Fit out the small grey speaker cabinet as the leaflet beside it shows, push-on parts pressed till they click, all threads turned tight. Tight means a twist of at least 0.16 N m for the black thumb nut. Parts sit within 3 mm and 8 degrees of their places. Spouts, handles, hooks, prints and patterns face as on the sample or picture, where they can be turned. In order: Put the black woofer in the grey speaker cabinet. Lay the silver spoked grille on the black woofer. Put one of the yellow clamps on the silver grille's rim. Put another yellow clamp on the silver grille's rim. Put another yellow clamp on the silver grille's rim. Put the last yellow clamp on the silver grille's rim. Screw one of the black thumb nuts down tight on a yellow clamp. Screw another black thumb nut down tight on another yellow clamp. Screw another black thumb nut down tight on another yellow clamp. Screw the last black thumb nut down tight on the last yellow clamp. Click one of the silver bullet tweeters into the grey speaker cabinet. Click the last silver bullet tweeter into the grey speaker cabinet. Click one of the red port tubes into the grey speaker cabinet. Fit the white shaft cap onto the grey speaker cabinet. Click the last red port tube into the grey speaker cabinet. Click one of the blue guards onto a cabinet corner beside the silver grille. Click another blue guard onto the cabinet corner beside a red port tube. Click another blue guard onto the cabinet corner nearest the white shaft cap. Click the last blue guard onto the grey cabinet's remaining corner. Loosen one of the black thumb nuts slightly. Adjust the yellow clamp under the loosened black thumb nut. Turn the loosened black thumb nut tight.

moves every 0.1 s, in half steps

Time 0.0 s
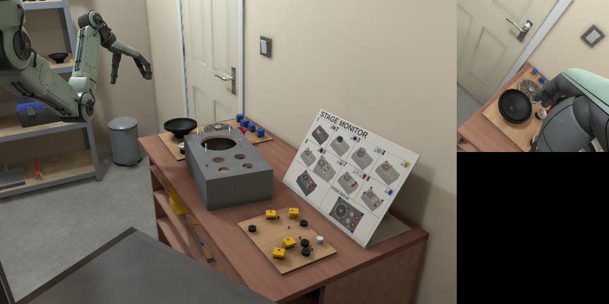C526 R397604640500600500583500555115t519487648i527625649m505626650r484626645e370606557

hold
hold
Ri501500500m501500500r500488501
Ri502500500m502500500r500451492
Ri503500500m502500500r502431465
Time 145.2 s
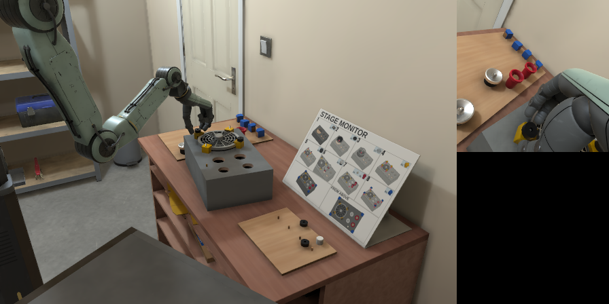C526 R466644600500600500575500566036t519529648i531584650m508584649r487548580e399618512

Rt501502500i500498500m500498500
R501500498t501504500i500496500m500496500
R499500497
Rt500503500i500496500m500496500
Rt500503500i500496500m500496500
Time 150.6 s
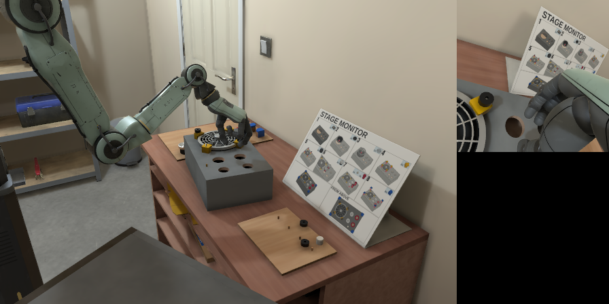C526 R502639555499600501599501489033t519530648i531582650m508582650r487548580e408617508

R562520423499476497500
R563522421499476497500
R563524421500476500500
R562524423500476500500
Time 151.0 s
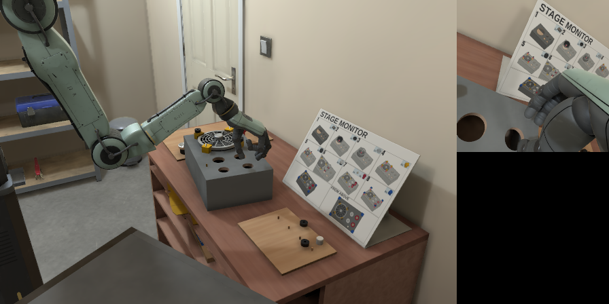C526 R516644538499600501600501508033t519530648i531582650m508582650r487548580e412617502

R562526423499476497500
R562528423499476497500
R560528422501476498500
R560528424500478500500
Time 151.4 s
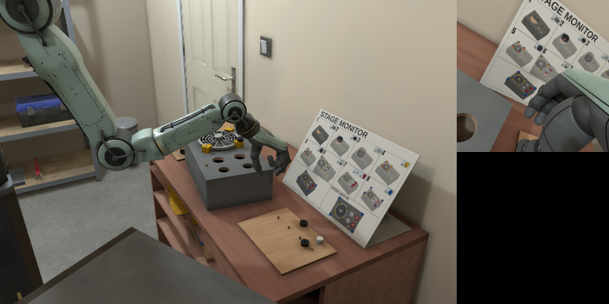C526 R529650521499600501596500527033t519530648i531582650m508582650r487548580e420615496

R560532424498478499500
R558536425498478499500
R557540427501480498500
R556542429501480498500
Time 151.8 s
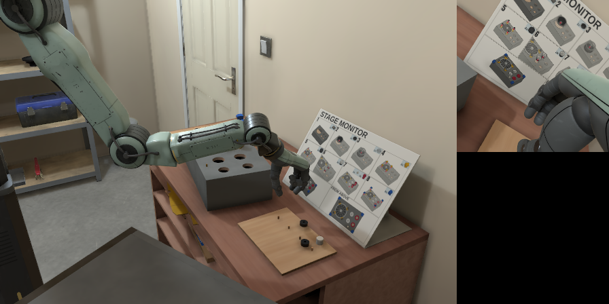C526 R543658504499600501590500543033t519530648i531582650m508582650r487548580e432609489

R548548438498482499500
R540552450498486499500
R525548471498490499500
R509538489499494497500
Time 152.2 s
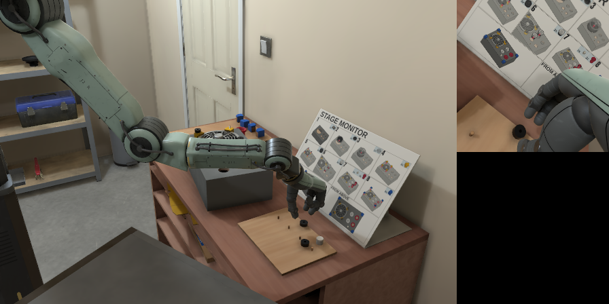C526 R551668493499600500585501553033t519530648i531582650m508582650r487548580e444602483

R500524500
hold
R498500503500500500500
hold
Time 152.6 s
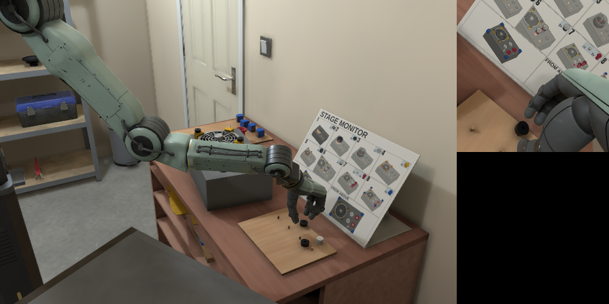C526 R551671492500600500584500554033t519530648i531582650m508582650r487548580e444601483

hold
hold
R504506505500498500500
R508516510498496499500
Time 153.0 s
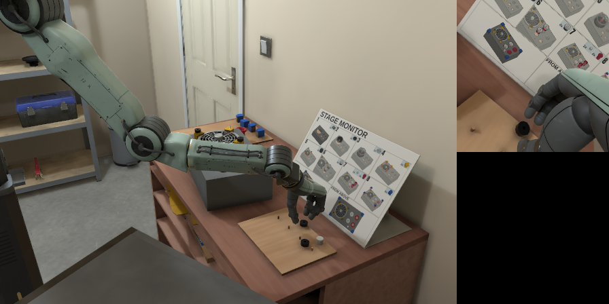C526 R552672493500600500584500554033t519530648i531582650m508582650r487548580e445601483

R511522509
R507524507t500501500i500499500m500499500
R502520504i500499500m500500501
R500516500t500503500i500498500m500499500r500500499
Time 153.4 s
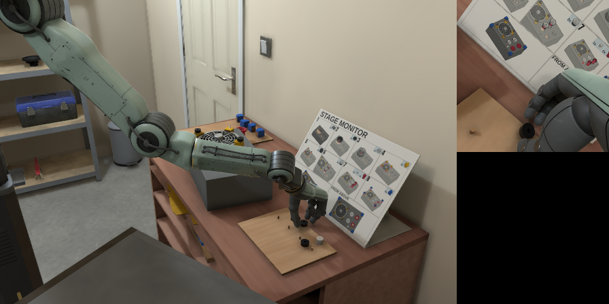C526 R553677494500600500583500555032t520530648i531581650m508582650r487548580e448599483

Rt500500501i500499500m500499500r500501500
Rt500499500r500501500
Rt500503499i500498499m500497499r500500499
Rt500508498i500496499m500495499r500500496
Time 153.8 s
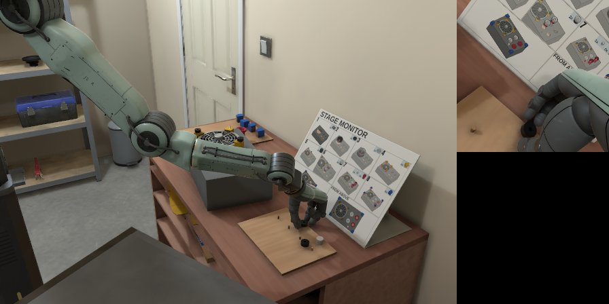C526 R553678494500600500583500555028t520533648i531579649m508579649r487549579e448598483

Rt501511498i499495499m500494498
Rr500500496
Rt500506499i500497500m500497499r500500497
Ri500496499r500500497
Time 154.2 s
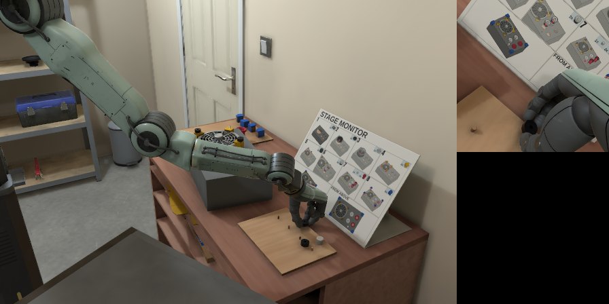C526 R553678494500600500583500555018t520539647i530576649m508575648r487549574e448599483

Ri500495499m500497500r500501497
Rt501506499r500501497
Rm500497499r500501497
Rt501507498i499496499m500497499r500501497
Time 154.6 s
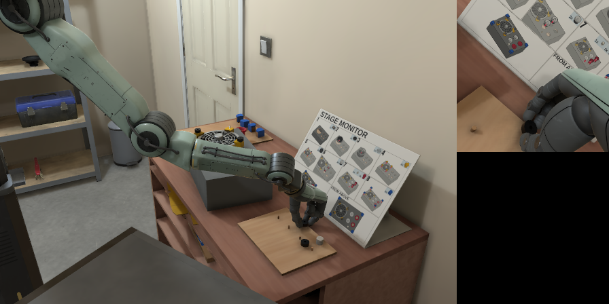C526 R553678494500600500583500555017t520539648i531575649m508575649r487550570e448599483

Rt501508498i499495499m500496499
R499498502r500501498
R499484502
R499468502500498500500
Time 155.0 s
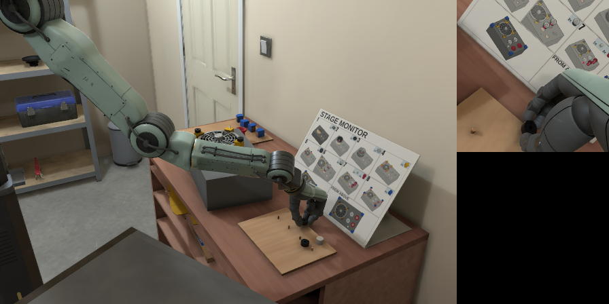C526 R553676495500600500583500555017t520539648i530575649m508574649r487551567e447599483

R490446508500492500500
R479430520500486500500
R461430537500480500500
R446438554501472503500
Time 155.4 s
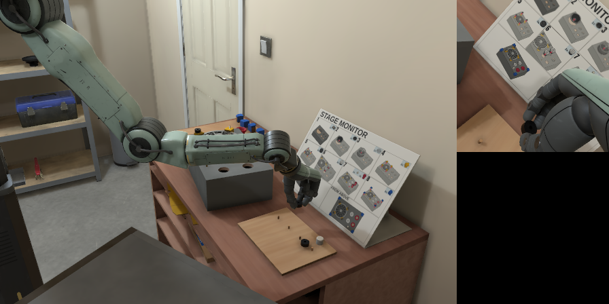C526 R547662500501600499576500565017t520539648i530575649m508574649r487551567e442603485

R438446563501468503500
R435450563501466503500
R432454564501466503500
R434458565502464501500
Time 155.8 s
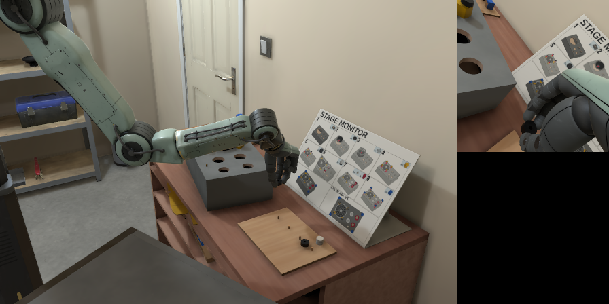C526 R533651514501600499557500582017t520539648i531575649m508574649r487551567e435608489

R433462567502464501500
R434464565501464503500
R432468564501462503500
R434470565501462503500
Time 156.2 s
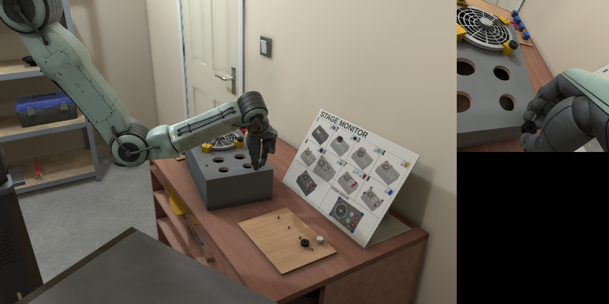C526 R518643528501600499533500594017t520539648i530575649m508574649r487551567e431610493

R434470565501464503500
R431472566501464503500
R430474568501464503500
R430476568501464503500
